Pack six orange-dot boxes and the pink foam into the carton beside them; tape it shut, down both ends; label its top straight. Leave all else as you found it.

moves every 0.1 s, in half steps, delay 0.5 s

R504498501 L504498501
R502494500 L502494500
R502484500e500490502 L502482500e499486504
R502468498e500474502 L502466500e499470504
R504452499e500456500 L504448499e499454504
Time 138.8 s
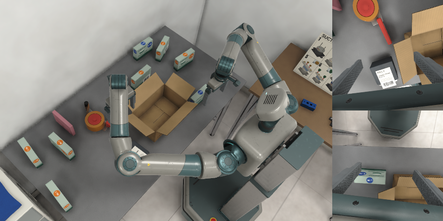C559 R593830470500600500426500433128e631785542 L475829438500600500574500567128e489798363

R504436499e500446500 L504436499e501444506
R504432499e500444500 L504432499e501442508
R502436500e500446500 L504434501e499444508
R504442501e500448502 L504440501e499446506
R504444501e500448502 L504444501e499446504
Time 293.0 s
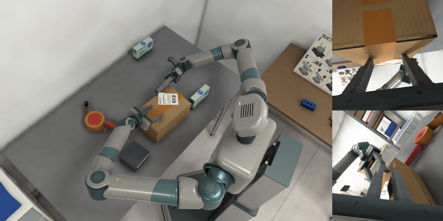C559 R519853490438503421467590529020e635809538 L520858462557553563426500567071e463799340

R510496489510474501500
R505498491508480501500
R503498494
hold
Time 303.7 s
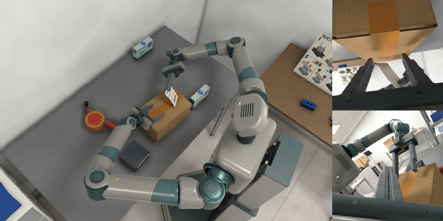C559 R532835481470493405432572516000e631806538 L521853460557553563426500567071e462794338

R496514497488542472500
R496512499490540472500
R498510498493530479500
hold
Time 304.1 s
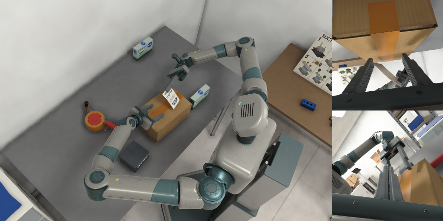C559 R531837481451494413447581524000e640805538 L521853460557553563426500567071e462794338

R500502498499506496500
hold
hold
hold
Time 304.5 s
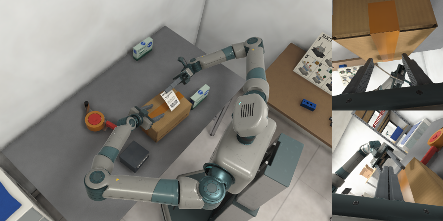C559 R530839481432498426466590529000e651803537 L521853460557553563426500567071e462794338

hold
hold
R501496496 L499498494
hold
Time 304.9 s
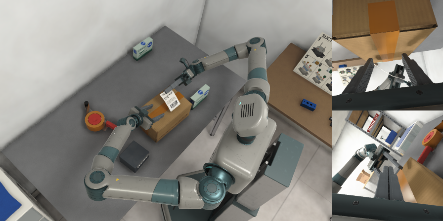C559 R530840482429500430471591529000e654803536 L521853460557553563426500567071e462794338

L499498494
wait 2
R500514498e488504502 L508500499502502500489
R500530500e484512502 L518500501502504500480
R498540502e479514503 L526502502
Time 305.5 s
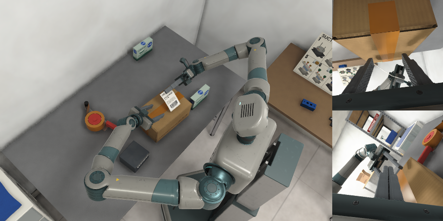C559 R530839481429500430471591529000e654803536 L521853460557553563426500567071e462794338

R495542505500502500500 L528502502500504500490
R495538505502502502500 L528502502500504500500
R493534505504502503500 L528502502500504500490
R493528503509500507500 L528502502500504500500
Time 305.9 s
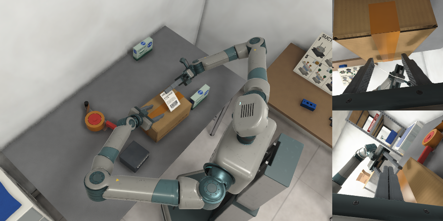C559 R530841481429500430471591529000e653803536 L522853460557553562426500568051e462795338

R495524503514500512500 L530502502500504500490
R498518500523500522500 L530502504500504500500
R501512496528500526500 L528502502
R503506494532500531500 L520500501
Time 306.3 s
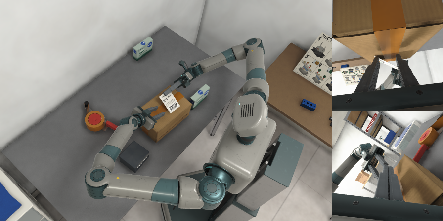C559 R529848483429499430470591530000e651806536 L526853461559553561428500569031e462795341

R503504494532500531500 L512500498502502500500
R503504494532500531500 L504498499
R503506494530500529500
R505506495530500529500 L500498498500500500500
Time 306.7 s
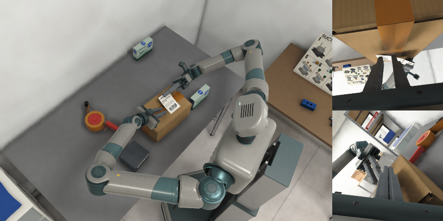C559 R528851483429500430462584539000e650808536 L530854462560553560429500571021e463794344

R505506495528500528500 L504498501e501494508
R503502494521500521500 L522500517
L539502536
R500500498 L554506548
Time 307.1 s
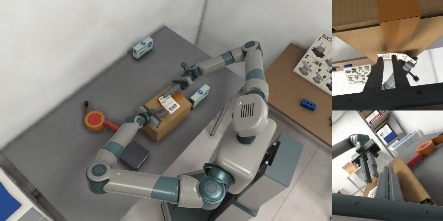C559 R529852483429500430450570551000e650810536 L532854462561553560430499571021e463794345

L555510551
L543516537
L525520522
L511516508
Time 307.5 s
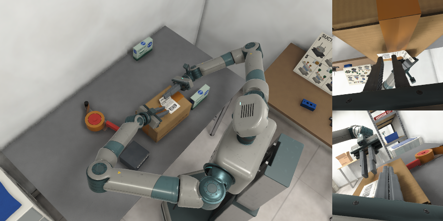C559 R529853482429500430441554560000e651811535 L534854464561553560430500572021e463793349

hold
L503506496
hold
hold
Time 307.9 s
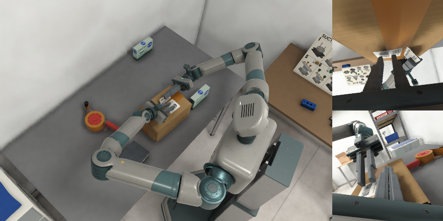C559 R529853482429499430440554560000e651812535 L542857471561553559430500572021e466792359

R500498498500500500514
hold
hold
R500498498
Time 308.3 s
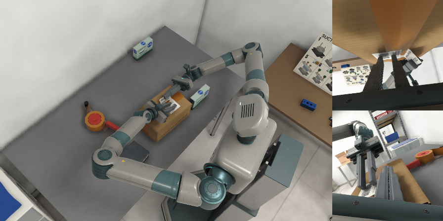C559 R529853482429500430440554560000e651811535 L542857472561552560430499571021e466793360

hold
hold
R509496505
R524496518
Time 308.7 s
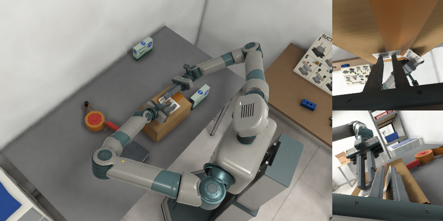C559 R529854482429500430441554560014e651811535 L542857472561552560430500571021e466793359

R536494532
R545494541
R546484547500500500505
R545466555
R539444562500500500514
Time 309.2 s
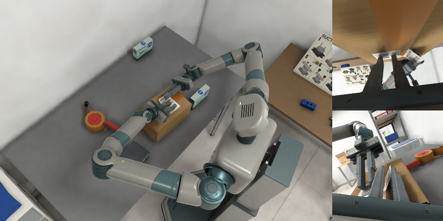C559 R529854482429500430440554560014e651811535 L542857472561552560430500571021e466793359

R535422566498500498500
R531410563491500493509
R530404559480500483500
R527408550472500474506
